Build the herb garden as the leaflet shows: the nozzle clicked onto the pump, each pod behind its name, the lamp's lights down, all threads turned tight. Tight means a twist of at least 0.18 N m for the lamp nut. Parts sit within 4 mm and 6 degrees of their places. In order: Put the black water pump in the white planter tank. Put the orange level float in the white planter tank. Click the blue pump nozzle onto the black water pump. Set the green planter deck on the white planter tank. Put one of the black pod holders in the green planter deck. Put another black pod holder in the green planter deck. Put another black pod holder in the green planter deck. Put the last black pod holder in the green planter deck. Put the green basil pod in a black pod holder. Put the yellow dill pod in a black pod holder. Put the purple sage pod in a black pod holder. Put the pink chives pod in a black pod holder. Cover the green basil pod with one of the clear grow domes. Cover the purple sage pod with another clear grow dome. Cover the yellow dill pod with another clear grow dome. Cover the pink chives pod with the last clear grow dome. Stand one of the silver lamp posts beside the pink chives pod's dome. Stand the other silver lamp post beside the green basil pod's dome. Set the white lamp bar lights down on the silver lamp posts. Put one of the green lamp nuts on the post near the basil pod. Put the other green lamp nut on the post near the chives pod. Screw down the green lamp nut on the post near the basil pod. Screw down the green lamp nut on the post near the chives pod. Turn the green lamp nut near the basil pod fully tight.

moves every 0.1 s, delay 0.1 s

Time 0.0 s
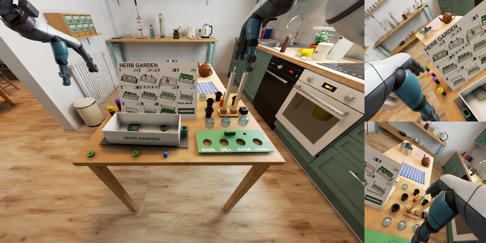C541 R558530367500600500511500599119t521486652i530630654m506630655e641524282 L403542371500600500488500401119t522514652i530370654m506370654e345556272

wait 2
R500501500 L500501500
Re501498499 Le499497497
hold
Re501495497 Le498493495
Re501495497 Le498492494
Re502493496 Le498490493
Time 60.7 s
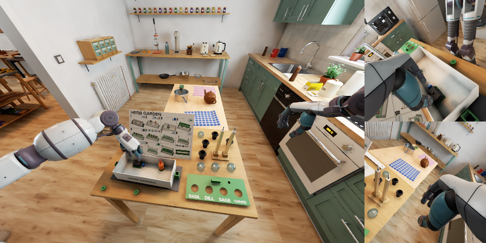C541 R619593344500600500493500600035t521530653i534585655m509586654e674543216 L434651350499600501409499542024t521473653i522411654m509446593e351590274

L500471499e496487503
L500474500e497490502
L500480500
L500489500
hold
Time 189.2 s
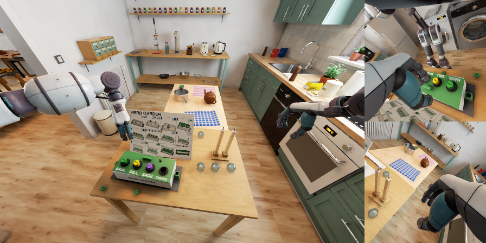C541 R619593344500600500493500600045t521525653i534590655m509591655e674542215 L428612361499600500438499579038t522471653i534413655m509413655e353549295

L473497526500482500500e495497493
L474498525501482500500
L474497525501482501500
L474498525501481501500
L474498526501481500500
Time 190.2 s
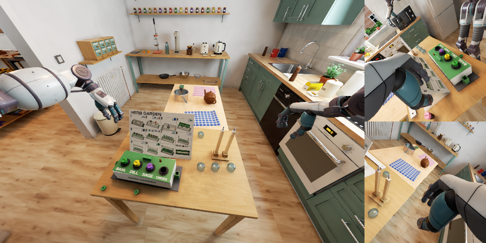C541 R619593344500600500493500600045t521525653i534590655m509591655e674542215 L401610387499600500403499525038t522471653i534413655m509413655e351548292

L476500529501482500500
L477500530501482500500
L478502531501481501500
L480504533501481501500e508499511
L484507534501482501500e510500513
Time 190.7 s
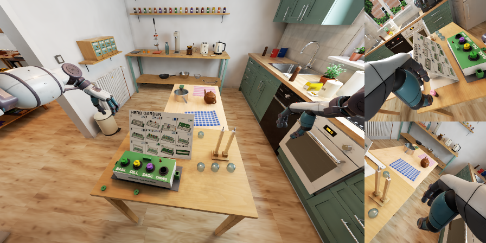C541 R619593344500600500493500600045t521525653i534590655m509591655e674542216 L387611404499600500401499487038t522471653i534413655m509413655e354549297

L492510531501484500500e510502513
L502515526501486500500
L514518519501485501500
L526523510501484501500
L533527500501483501500
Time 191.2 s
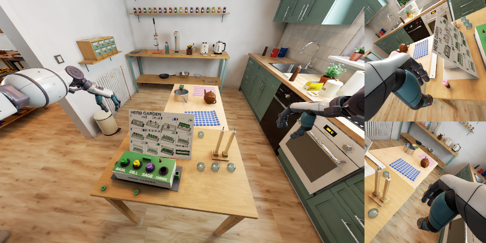C541 R619593344500600500493500600045t521525653i534590655m509591655e674542215 L386617417499600499408499461038t522471653i534413655m509413655e358550301

L537530494501482500500
L538534490501482500500e489502485
L536538488501482500500e491501488
L527542490501484500500e495505492
L516544493501486499500e499508497
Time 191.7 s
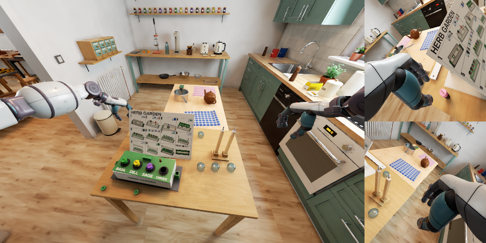C541 R618593344500600500493500600045t521525653i534590655m509591655e674542215 L405635415498600500428498431038t522471653i534413655m509413655e353553295

L507537496501492499500
L503527498501497500500
L501515499
L501505499
hold
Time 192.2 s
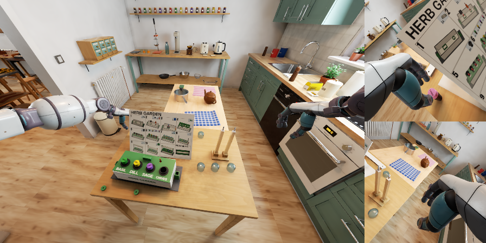C541 R619593344500600500493500600045t521525653i534590655m509591655e674542215 L407650414499600500435499424038t522471653i534413655m509413655e354556296

hold
hold
hold
L500506500t500502500i499498500m500497500
L500512499t500503500
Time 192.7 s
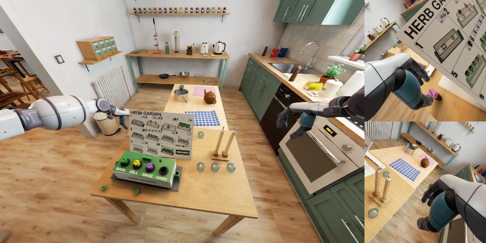C541 R619593344500600500493500600045t521525653i534590655m509591655e674542216 L408651414499600501435500424039t522471653i534412655m509413655e354557296

L500517499500500499500
L500517499
L500516500
L500512500
L500506500
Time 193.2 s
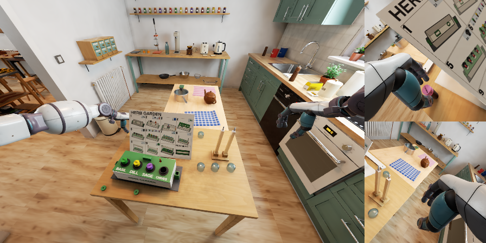C541 R619593344500600500493500600045t521525653i534590655m509591655e674542215 L408659413499600501435500424043t522474653i533411655m509410655e356561297

hold
hold
Lt500497500i500504500m500502500
L500501500t500493500i500507500m500506500
Li500507500
Lt500495500i500507500m500506500
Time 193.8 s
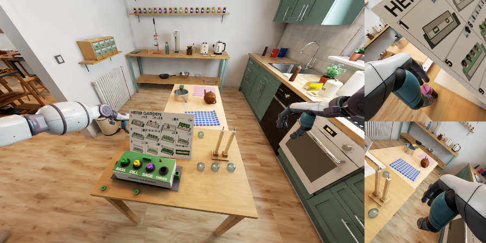C541 R619593344500600500493500600045t521525653i534590655m509591655e674542216 L408659413499600501435500424032t522468653i533417655m509415655e356561297

Lt500495500i500507500m500506500
Li500507500m500506500
Lt499495499i500508499m500506499
Lt500500499i500502499m500506500
Lt500497500i500504499m500501500
